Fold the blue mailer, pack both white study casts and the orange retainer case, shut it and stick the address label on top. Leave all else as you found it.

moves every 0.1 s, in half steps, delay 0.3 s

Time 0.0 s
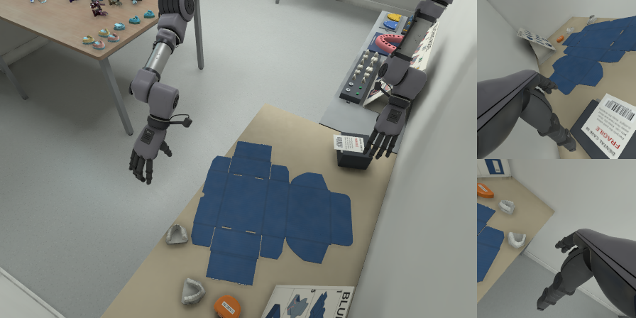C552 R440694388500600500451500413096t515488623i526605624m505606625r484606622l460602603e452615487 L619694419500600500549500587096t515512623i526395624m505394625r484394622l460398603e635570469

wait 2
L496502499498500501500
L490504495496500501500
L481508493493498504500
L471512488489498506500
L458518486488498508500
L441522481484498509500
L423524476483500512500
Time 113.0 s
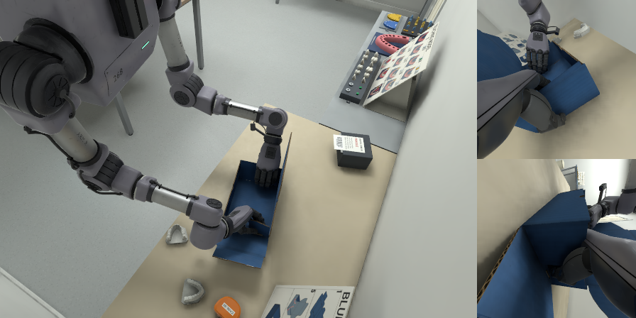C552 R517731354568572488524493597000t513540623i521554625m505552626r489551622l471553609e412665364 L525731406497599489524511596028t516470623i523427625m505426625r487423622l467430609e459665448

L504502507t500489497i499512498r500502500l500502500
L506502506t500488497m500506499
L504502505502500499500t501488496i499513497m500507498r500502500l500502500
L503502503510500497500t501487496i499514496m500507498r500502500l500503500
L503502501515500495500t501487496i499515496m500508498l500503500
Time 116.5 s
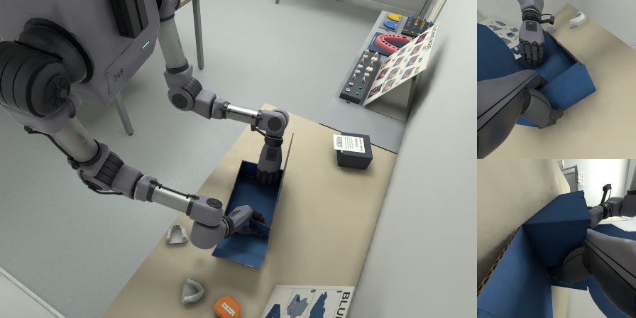C552 R517731355568572488525493597000t513540623i521554625m505552626r489551622l471553609e412665364 L526731407501600505525495597003t514460622i521443623m505441623r488441621l469439609e458665442

hold
Lt507466480i499515494r500503499
hold
L495502497497500497500t506470484i499513495m500503499
L496502499488498489500t505477490i500509497m500501500r500502499
L496502499479498480500t504484493i500505498m500499501r500501500l500499500
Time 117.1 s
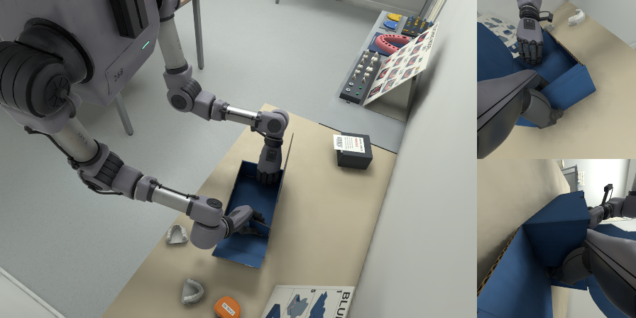C552 R517731355568572488525493597000t513540623i521554625m505552626r489551622l471553609e412665364 L526731407502600506525493597003t515461622i521443623m505442623r488441621l469439609e458665440

L494502502475500474500t504487495i500503499m500499501
L496502501476500472500t503490497i500501500m500499501r500501500
L496502499480498471500t502492497i501501500m500499500
L496502499481496468500t501494498i501501500m500499500l500499500
L496502499485496465500t500494498
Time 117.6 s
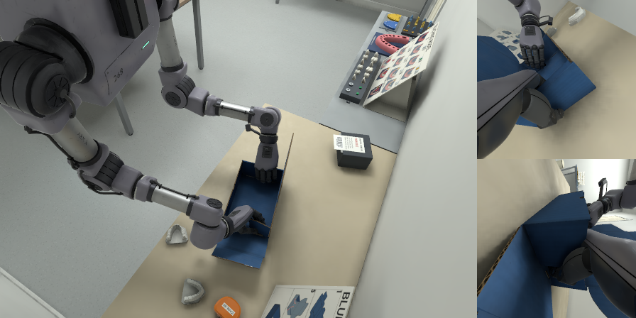C552 R517731355568572488525493597000t513540623i521554625m505552626r489551622l471553609e412665364 L527731407514599494524503597005t516461623i521442624m505440624r488440621l469438609e452666446

L496502499486496464500
L496502499488496464500t499492498m500501500l500499500
L498504501488496464500t499492498
L498510501488496464500
L493516504490498470500l500499500
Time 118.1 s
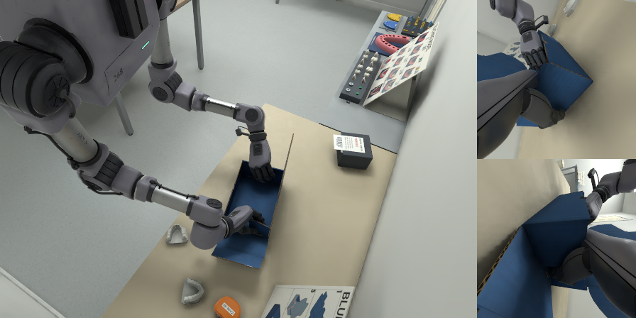C552 R517731354568572488525493597000t513540623i521554625m505552626r489551622l471553609e412665364 L527731407543588480524511596008t517463623i522441624m505439624r488439622l469437609e441666453

L489520506495500478500t500490497i500503500
hold
L487524504497502490500m500501500
Li500502499
hold
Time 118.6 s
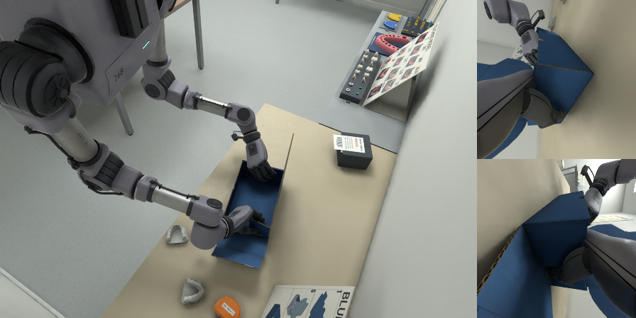C552 R517731354568572488525493597000t513540623i521554625m505552626r489551622l471553609e411665364 L529729406560577477522512597007t517464624i521443624m505440624r488439622l468435609e434666456

Lr500502500l500499500
hold
hold
L487524504t500491497
L487526504t500492498i500501500l500499500
Lt500493498
hold
Lt500494498i500501500
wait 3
Lt500494498m500499500
hold
hold
L487524506t501486495i500505498m500502499r500503499
L487520506t502474488i499511495m500506498r500505498
L487518506498506492500t502476490i499510496
L487514504499506498500t501484494i500506498m500503499r500503499
L487512504501508510500t501495499i500502500m500500499r500501500
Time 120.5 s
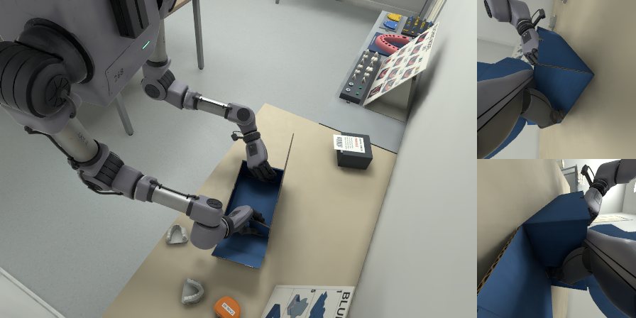C552 R517731354568572488525493597000t513540623i521554625m505552626r489551622l471553609e411665364 L529729406559577477522513597007t516463624i521443624m505440624r488439622l468434609e434666456

L489510504501508523500t501500500i500500501m500499500r500500501
L491506505503508530500t502500500i500499500r500499500
L495504504505508534500t502500500m500499501
L497502503505508536500m500499500l500501500
L499502503506506538500t502498499
